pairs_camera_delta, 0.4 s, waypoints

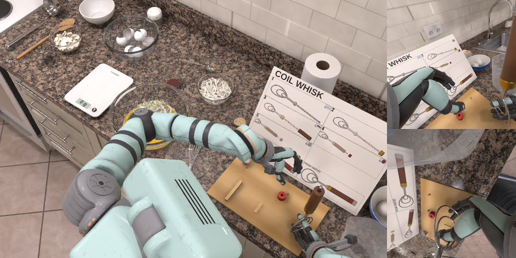R 293 260 1165, -31 -71 63, 5 65 76, 42, tips 14 13 105, 19 72 106, 4 64 107. L 260 125 1129, 32 79 51, -77 54 -34, 41, tips 13 -13 104, 18 -66 105, 3 -67 106. Base. Camera 1197, -2 -58 -81

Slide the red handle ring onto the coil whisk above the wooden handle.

R: position x=+0 y=+0 z=+0 grip=-15 thumb thumb_x=+1 thumb_y=+17 thumb_z=-2 index index_x=-1 index_y=-11 index_z=+0 middle middle_x=+0 middle_y=-9 middle_z=-2 | L: position x=-2 y=+16 z=+83 rotation rx=-2.4 ry=-0.4 rz=-2.4 grip=-1 thumb thumb_x=+0 thumb_y=+0 thumb_z=+0 index index_x=+0 index_y=+1 index_z=+0 middle middle_x=+0 middle_y=+0 middle_z=+0 | base forward=+0 left=+0 turn_left=+0.0
